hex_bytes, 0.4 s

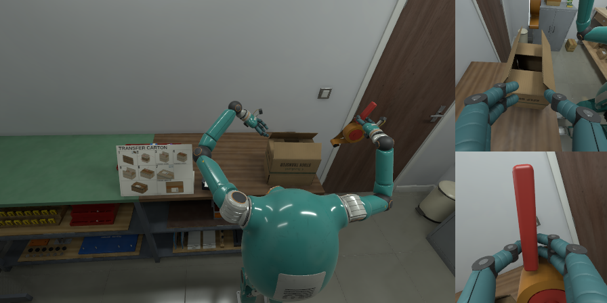R 761 690 1099, -2 6 100, 93 36 0, 15, tips 0 -18 146, 12 14 146, -12 15 146. L 242 779 1072, 76 64 4, 6 -1 -100, 40, tips 0 29 145, 12 -28 146, -12 -28 146. Base. Camera 1135, 3 66 75, 100 -4 0

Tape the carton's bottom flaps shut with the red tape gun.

7D785083F800800800FEB800800800800800800800800800800800800800800800ADE800800800800800800800800800800800800
